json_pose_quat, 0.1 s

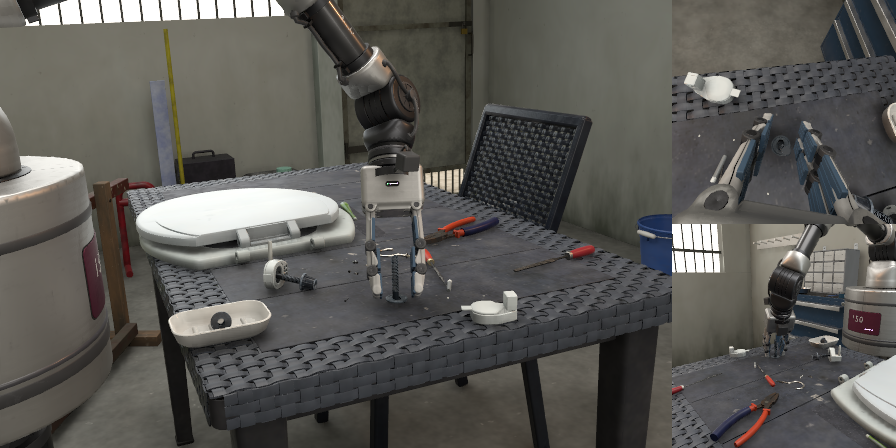R 542 -95 35, -19 -46 -86, -92 39 0, 40. Camera 175 -869 356, 33 90 -27, 93 -36 -5
{"arm": {"position": [0.542, -0.095, 0.035], "rotation": [0.216, 0.535, -0.804, 0.145], "gripper": 0.040}}

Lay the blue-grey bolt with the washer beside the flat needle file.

{"arm": {"position": [0.541, -0.095, 0.035], "rotation": [0.217, 0.534, -0.804, 0.145], "gripper": 0.044}}
